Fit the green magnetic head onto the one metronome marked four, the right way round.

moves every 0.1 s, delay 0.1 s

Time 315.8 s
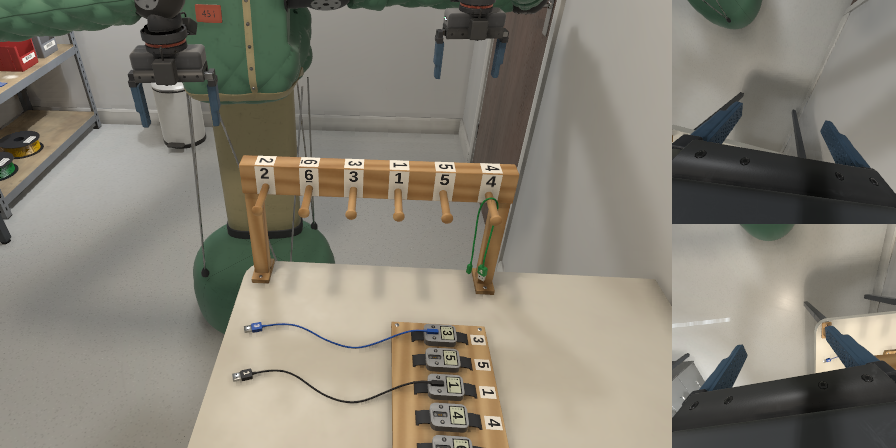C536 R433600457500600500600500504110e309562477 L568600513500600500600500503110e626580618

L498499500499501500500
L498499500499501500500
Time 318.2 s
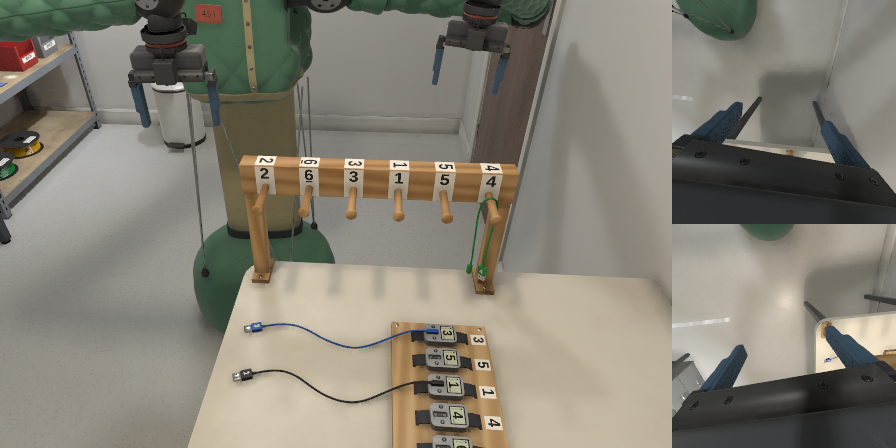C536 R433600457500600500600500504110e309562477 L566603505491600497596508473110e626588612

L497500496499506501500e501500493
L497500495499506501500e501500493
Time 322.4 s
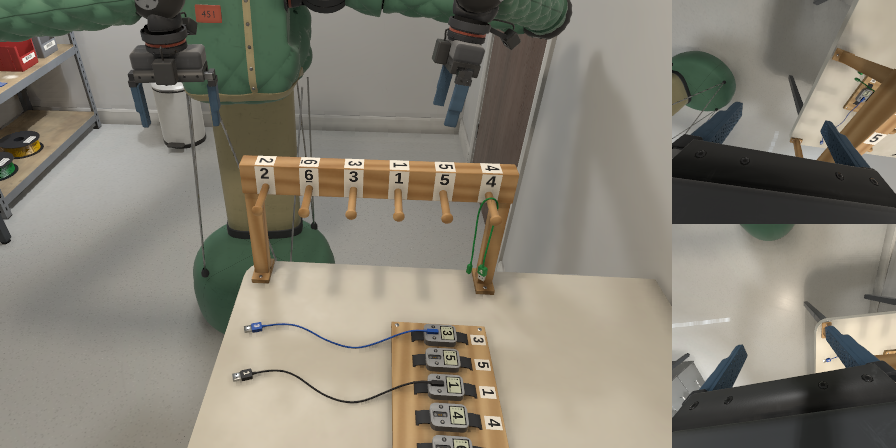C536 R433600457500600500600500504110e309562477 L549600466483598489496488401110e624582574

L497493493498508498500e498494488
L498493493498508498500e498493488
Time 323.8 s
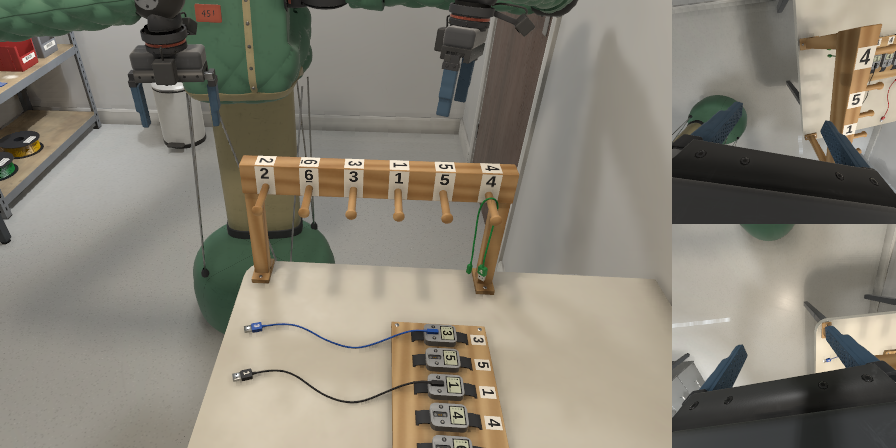C536 R433600457500600500600500504110e309562477 L550592456491598485455482412110e623567567

L503493496499506497500e498487494
L504490496498506497500e498487495
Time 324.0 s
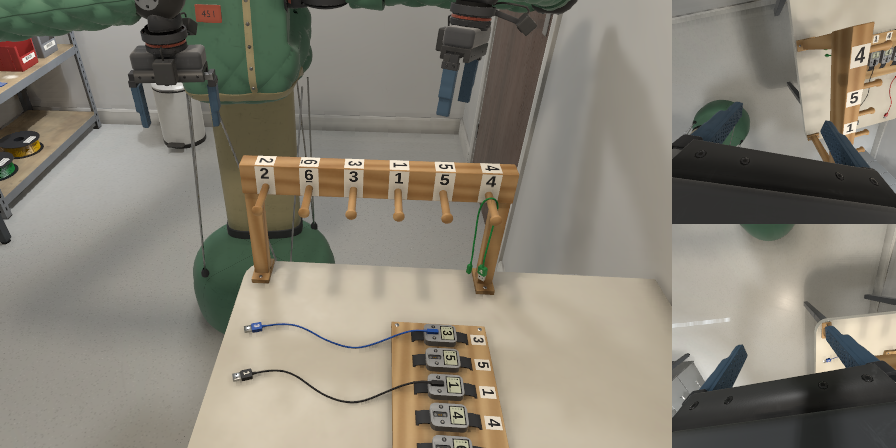C536 R433600457500600500600500504110e309562477 L551591455492599485451483415110e623565566

L503491497498506497500e498491494
L503493498499506497500e499492496
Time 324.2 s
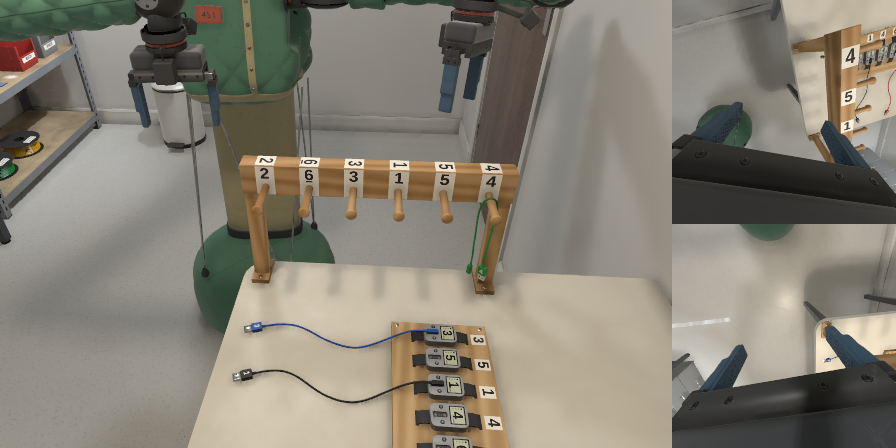C536 R433600457500600500600500504110e309562477 L552590454493598484446483417110e623562566

L504493497499506497500e498489495
L505492497499506497500e498490495
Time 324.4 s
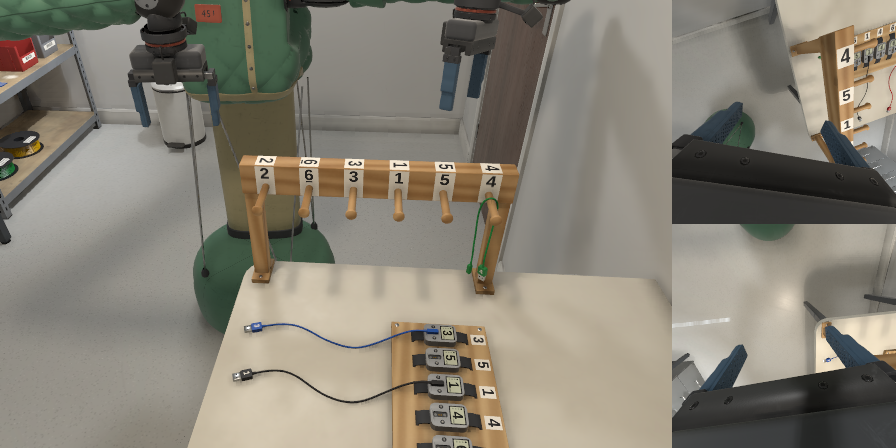C536 R433600457500600500600500504110e309562477 L553589453494599484442484420110e623560567

L504492498499505497500e498491495
L504492498499505498500e499492497
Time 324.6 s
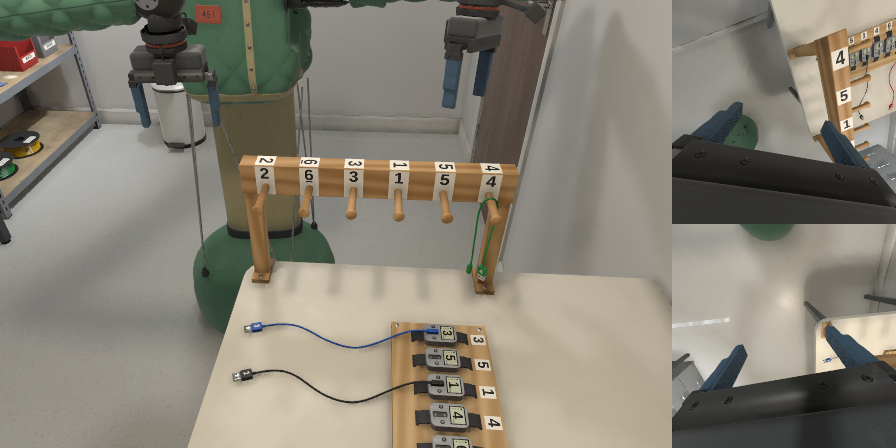C536 R433600457500600500600500504110e309561477 L554587453496599483439484422110e623558567

L505492498499505498500e498491496
L505492498499505497500e498490496
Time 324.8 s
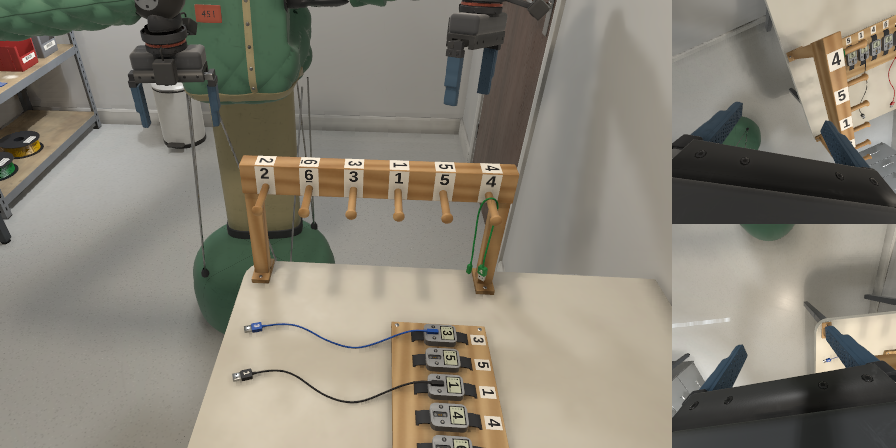C536 R433600457500600500600500504110e309562477 L556586452496598483436485425110e623556567

L505493499499504497500e498492496
L505493499499504497500e498492496
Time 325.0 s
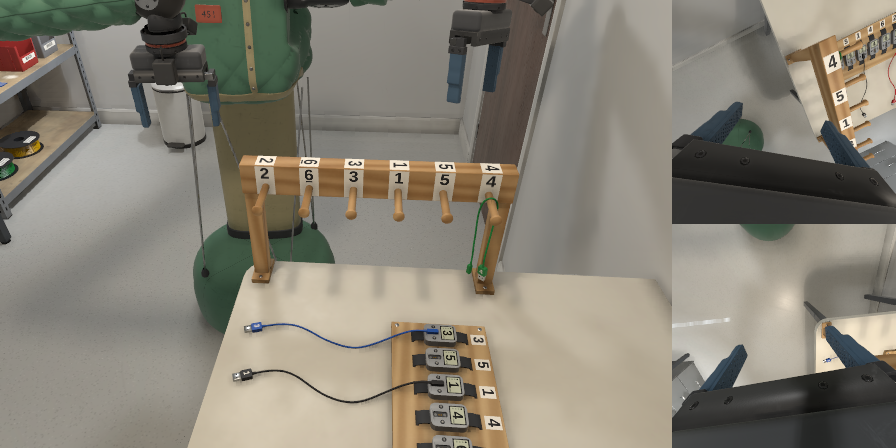C536 R433600457500600500600500504110e309562477 L557585451498598482433486427110e623554567

L505493499499504498500e498493496
L505492499499505498500e498491497
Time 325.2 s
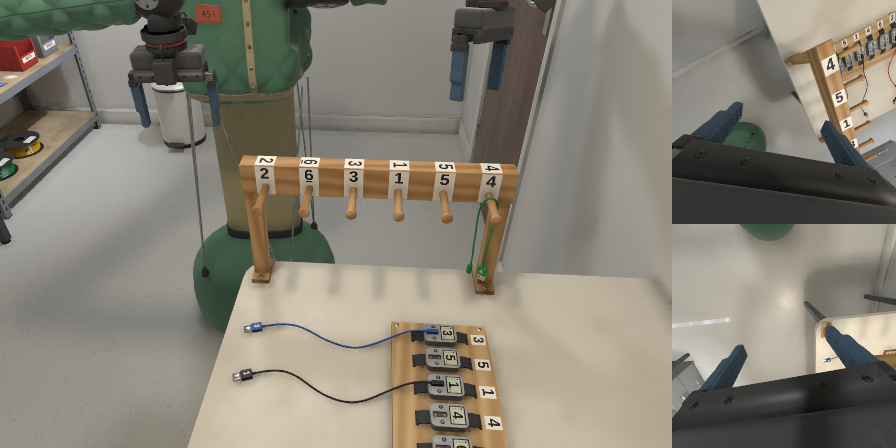C536 R433600457500600500600500504110e309562477 L558584451499598482431486429110e622553568

L506493500499504497500e498490498
L505493500499504497500e498492497
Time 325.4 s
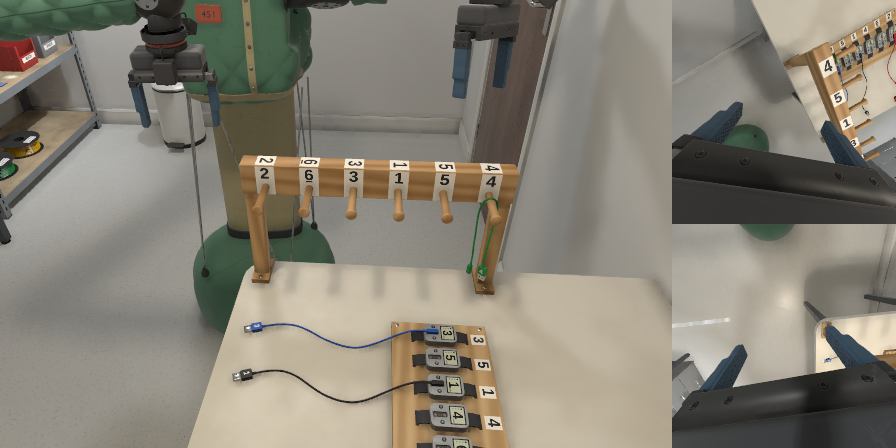C536 R433600457500600500600500504110e309562477 L560583451500598481428487432110e622551569

L505493500499504498500e498493497
L505493500499503498500e498493497
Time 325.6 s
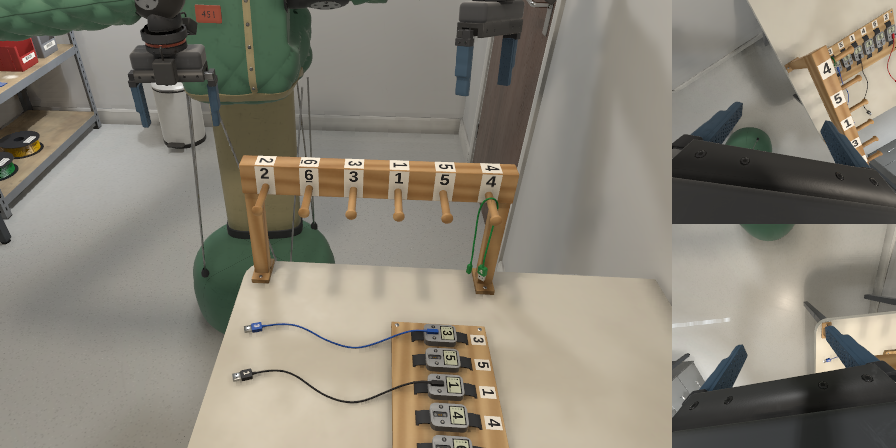C536 R433600457500600500600500504110e309562477 L561582450501598480426488434110e622549569

L506494500499503498500e498493497
L505494500499503498500e498492497
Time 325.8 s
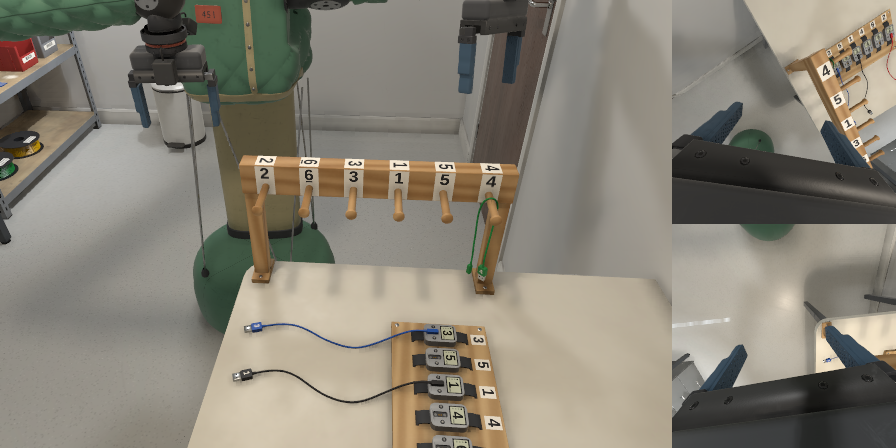C536 R433600457500600500600500504110e309562477 L562581450502598480424489436110e622548570

L505494501500503498500e498492497
L504494501500503498500e498494496
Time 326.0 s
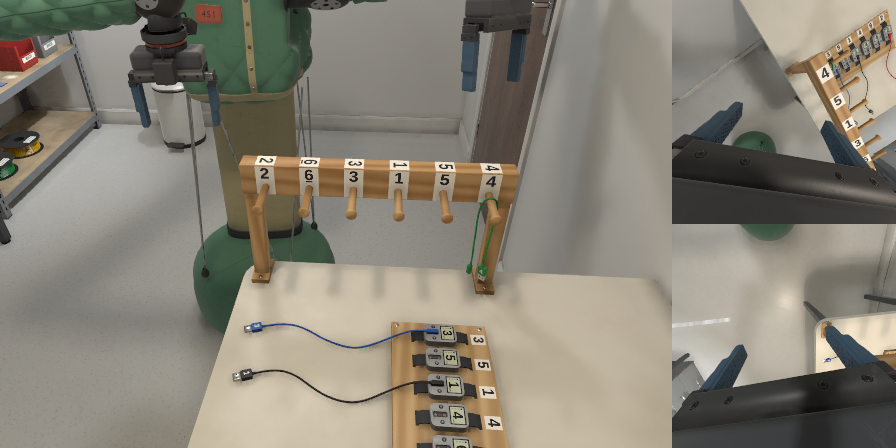C536 R433600457500600500600500504110e309562477 L564580450503598480422489438110e622547571

L504494500499503498500e498494497
L504494501499502498500e498494497
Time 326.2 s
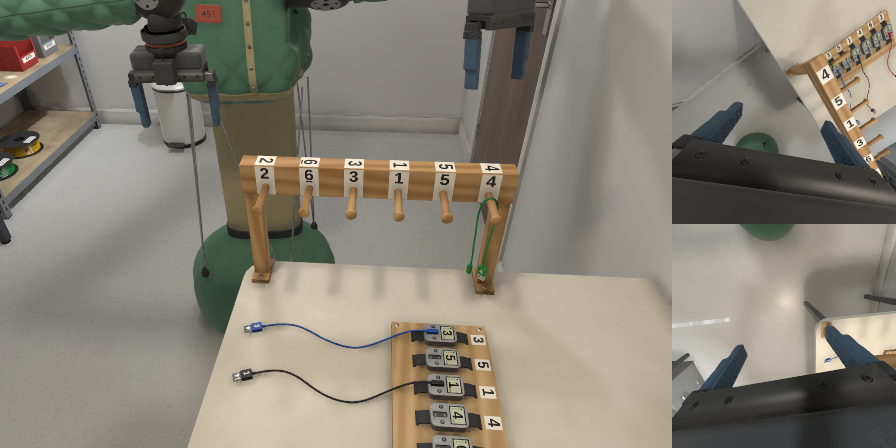C536 R433600457500600500600500504110e309562477 L565579450504598479421490440110e622546571

L505494501500502498500e498494496
L504494501500502499500e498494496
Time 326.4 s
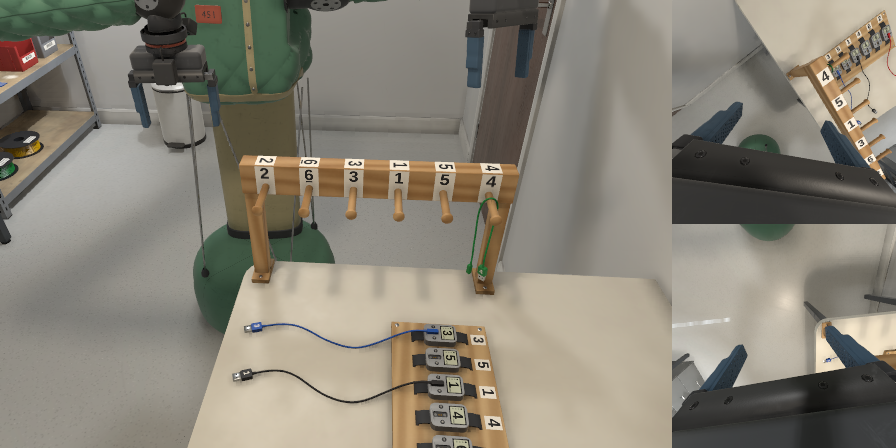C536 R433600457500600500600500504110e309562477 L566578450505598479420491441110e622545572

L504496501500502499500e498493497
L503496501499502499500e498494497
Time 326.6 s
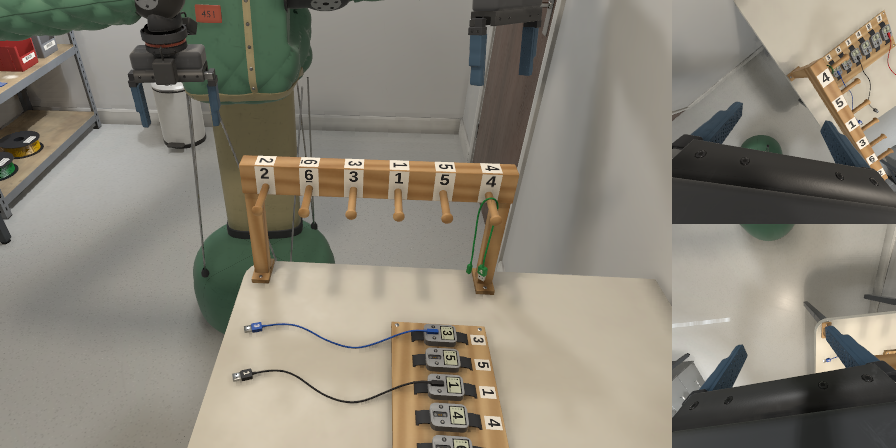C536 R433600457500600500600500504110e309562477 L567577450505598479419492442110e622544572

L503495501499502498500e498495496
L503495501e498495496
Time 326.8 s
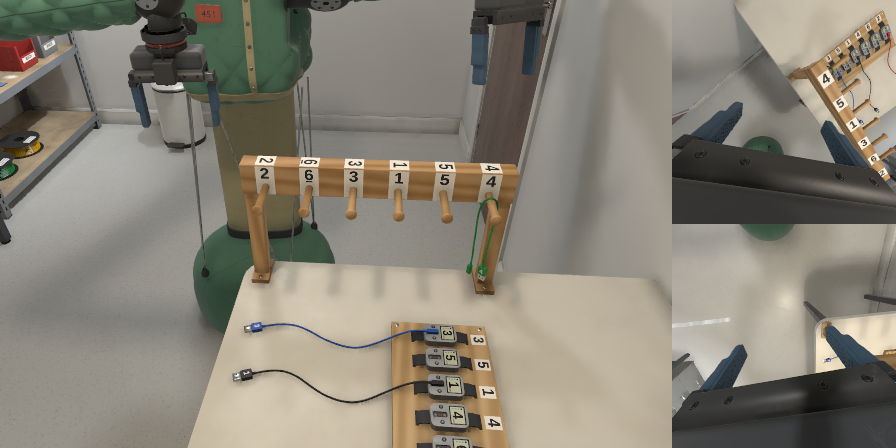C536 R433600457500600500600500504110e309562477 L568577450506597478418492443110e622543573

L503496501500501499500e498495496
L502496501500502499500e498496495
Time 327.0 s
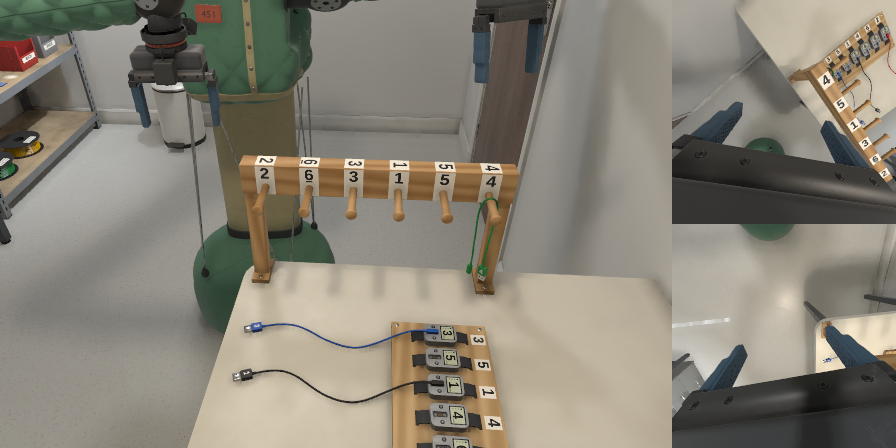C536 R433600457500600500600500504110e309562477 L569576450506597478418493444110e622543573

L502495502e498495496
L502496502
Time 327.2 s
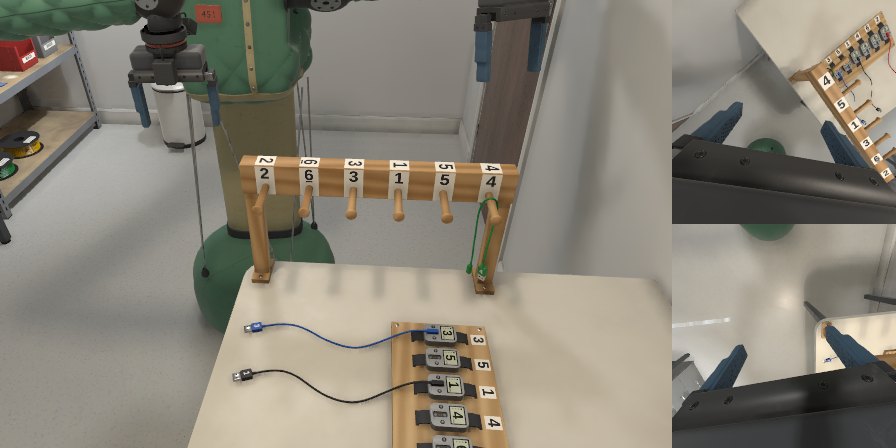C536 R433600457500600500600500504110e309562477 L570576450507597478417493445110e622542574

L501497501500501499500
L501497501
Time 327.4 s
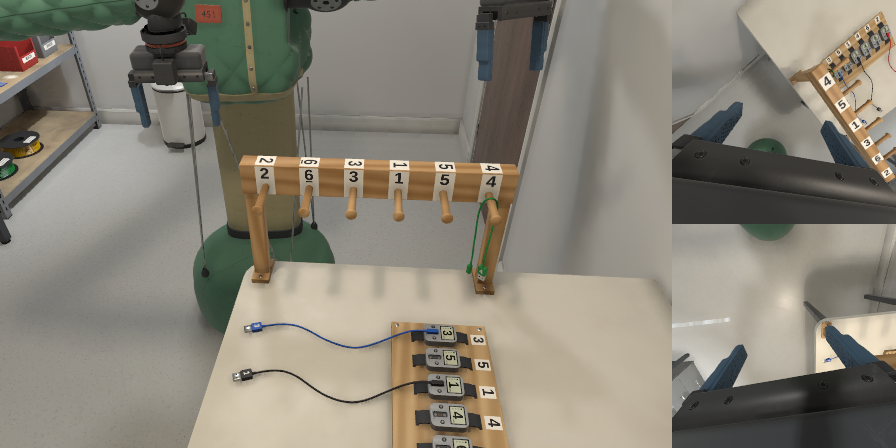C536 R433600457500600500600500504110e309562477 L570576450507597478416494446110e622542574

hold
L500497502
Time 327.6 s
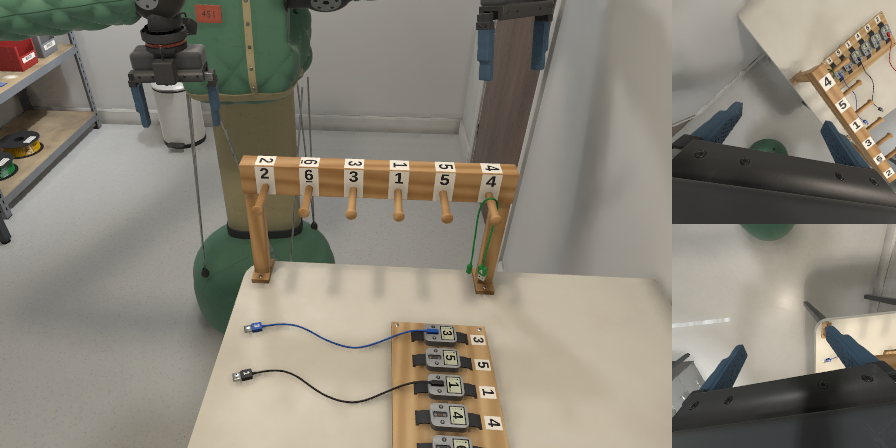C536 R433600457500600500600500504110e309562477 L571575450507597478416494446110e622542574

hold
hold
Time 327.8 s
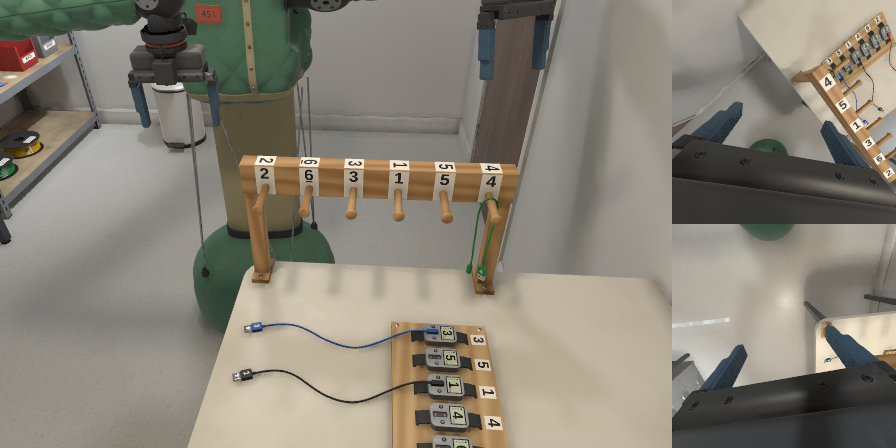C536 R433600457500600500600500504110e309562477 L571575450507597478416494446110e622542574

L499498501
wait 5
L498496502
hold
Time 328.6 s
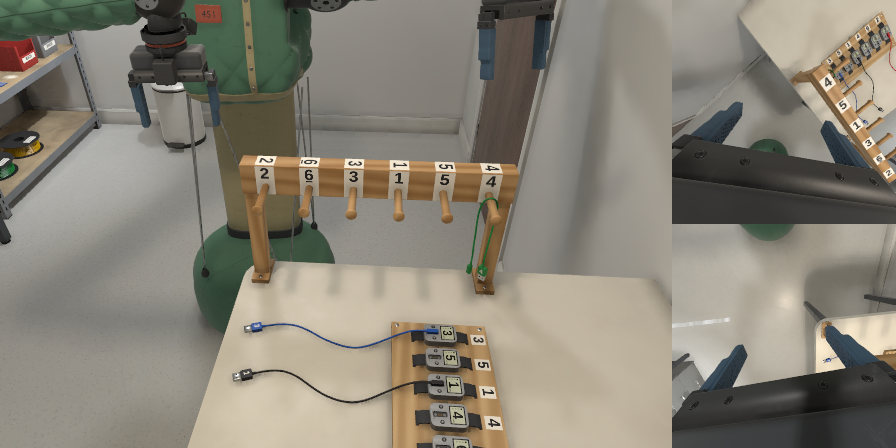C536 R433600457500600500600500504110e309562477 L571575450507597478416494446110e622542574

L498497502
hold
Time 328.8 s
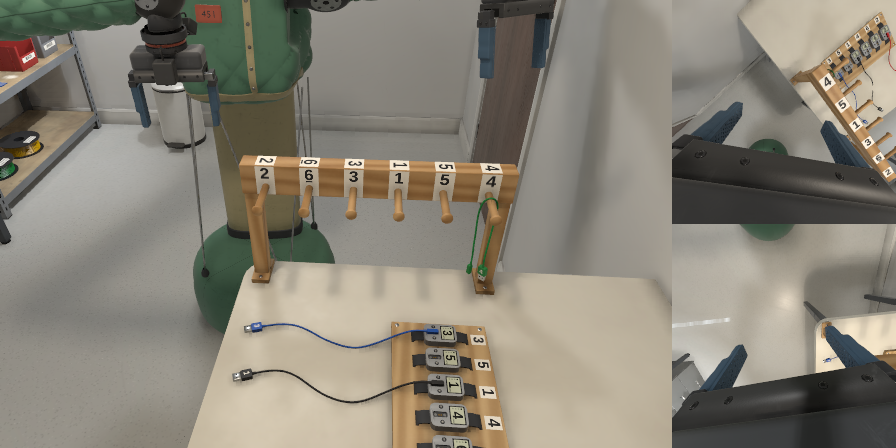C536 R433600457500600500600500504110e309562477 L570575450507597478416494446110e622542574

hold
L500499495500500500496e496492490
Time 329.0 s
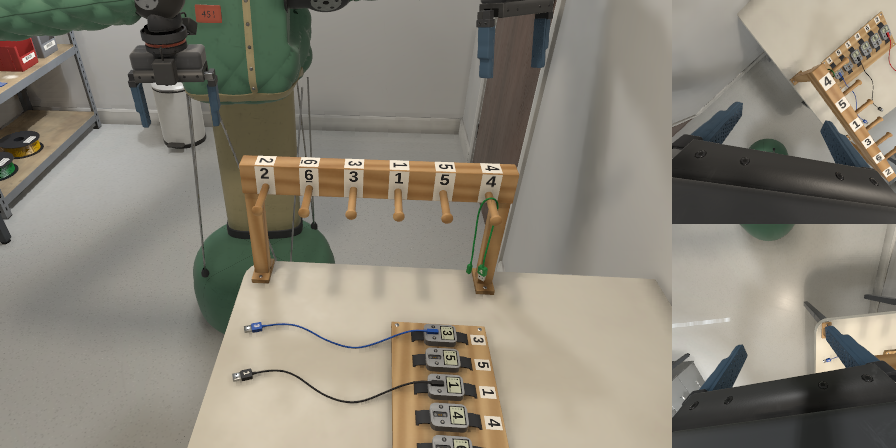C536 R433600457500600500600500504110e309562477 L570575450507597478416494446110e622542574

L501501486501500501487e493487483
L502503472503499502500
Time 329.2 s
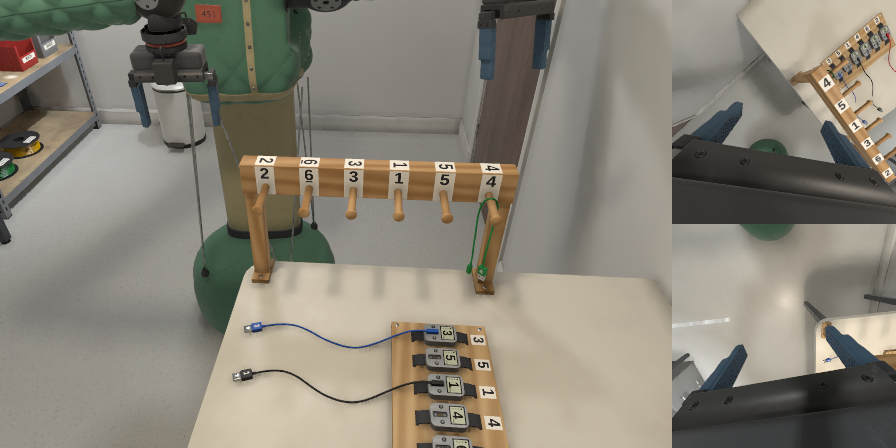C536 R433600457500600500600500504110e309562477 L571575447507597479416494446097e621540572

L503506461504498503489
L504507453504498503500
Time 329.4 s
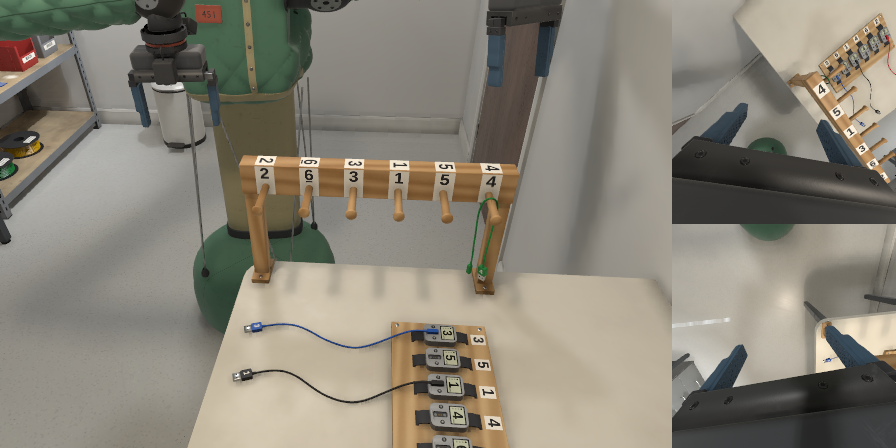C536 R433600457500600500600500504110e309562477 L572577439505598482417494444086e619536565

L505508451504497503488e478482451
L506507450504497503500e474482447
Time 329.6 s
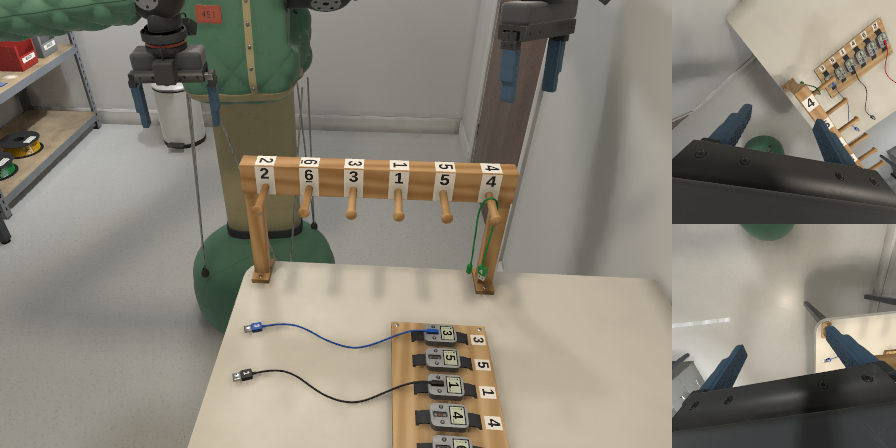C536 R433600457500600500600500504110e309562477 L573579428502599486418494442074e614533555

L506506450504498503489e472488446
L505507450504497503500e469493443
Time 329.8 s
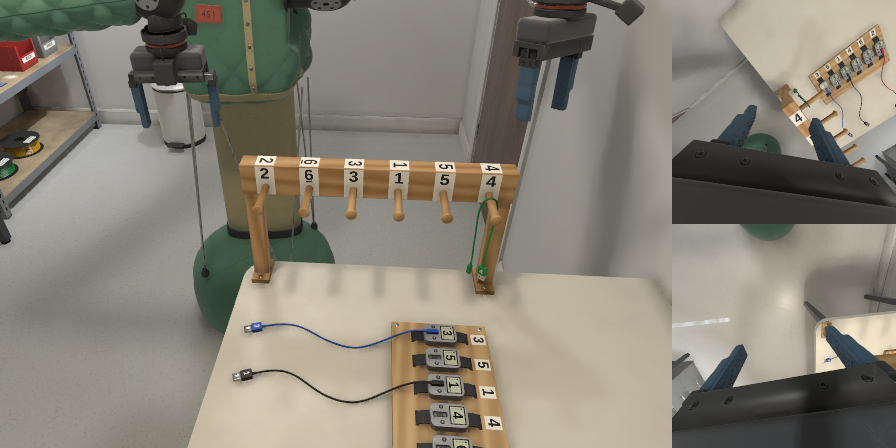C536 R433600457500600500600500504110e309562477 L575581417500599489420494441063e609530546

L505509450505497504487e466498441
L503514453506498505500e464505440
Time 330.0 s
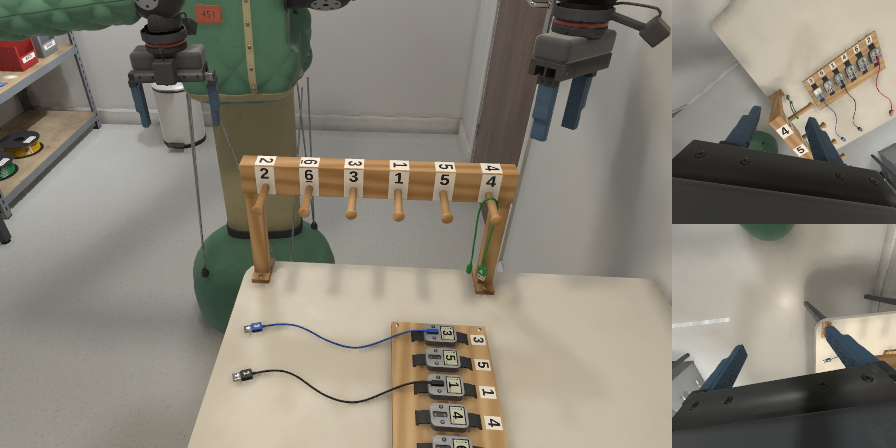C536 R433600457500600500600500504110e309561477 L576583406497600493421494439050e603528535

L501523457507498506490e463514440
L496535470510499508500e466524446
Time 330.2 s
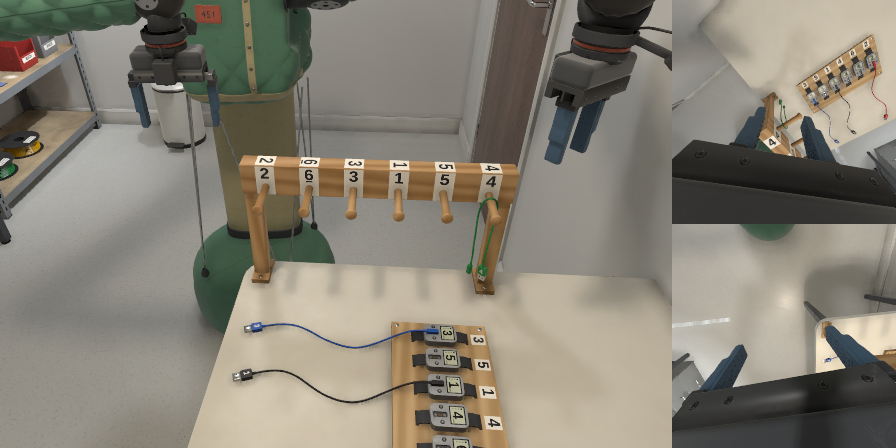C536 R433600457500600500600500504110e309561477 L576588396493600499422494437040e596530524

L492544484512500509491e470531452
L489549496513500510500e474533460
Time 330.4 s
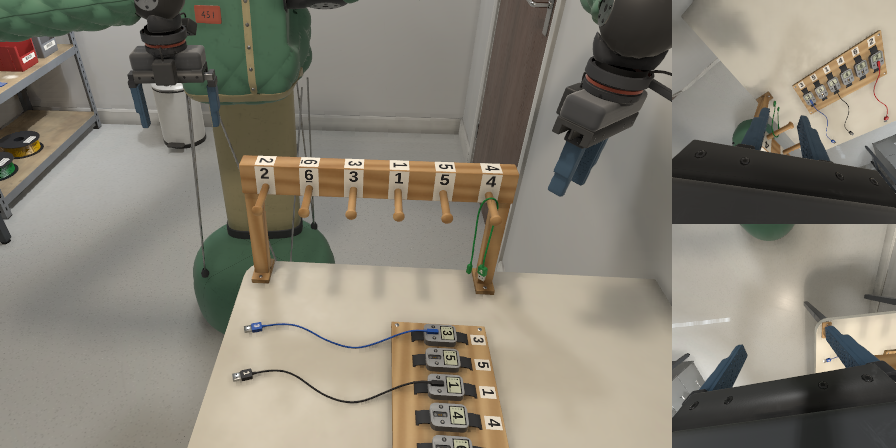C536 R433600457500600500600500504110e309561477 L575597392486599508423494437031e591536515

L487550505513501511497e478536465
L487545509513501511500e480538471
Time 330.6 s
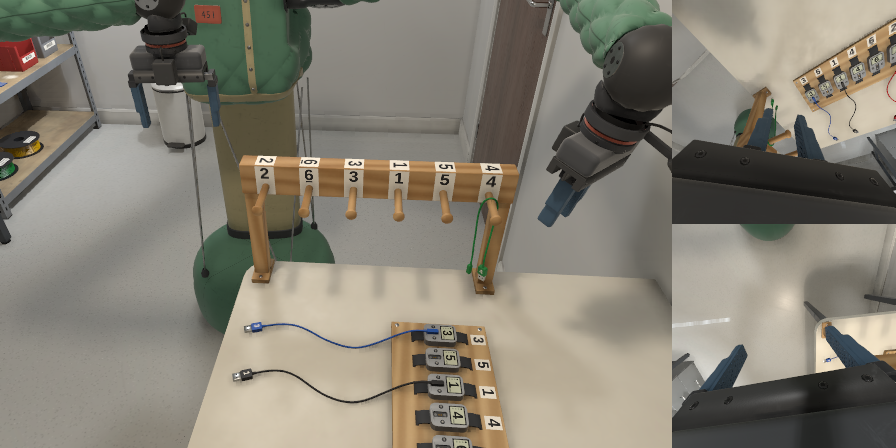C536 R433600457500600500600500504110e309561477 L572609392478596518423494437028e588542510

L486539511512501511500e480535471
L485535513513501511500
